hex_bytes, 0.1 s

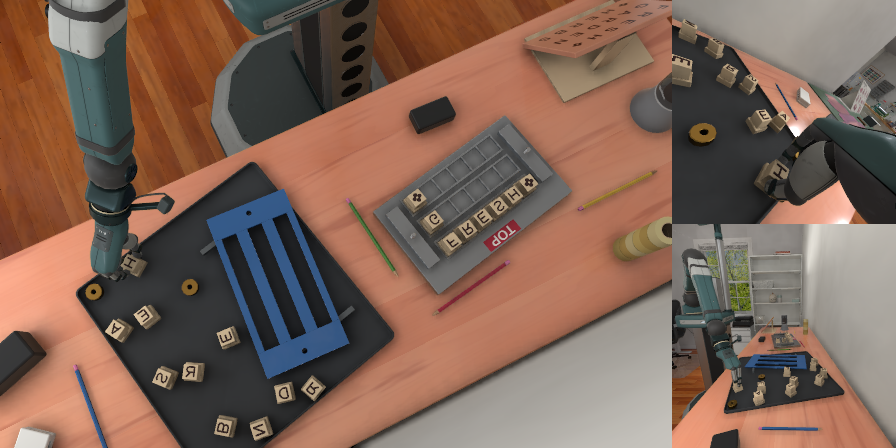R -384 1058 191, 3 100 -6, -44 -4 -90, 14, tips 15 25 125, 15 63 126, 6 44 74. Base. Camera 1849, 0 97 24, 100 0 0

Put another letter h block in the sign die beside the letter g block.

7FD8008077E98708A7E27800800800800800800800800800800800800
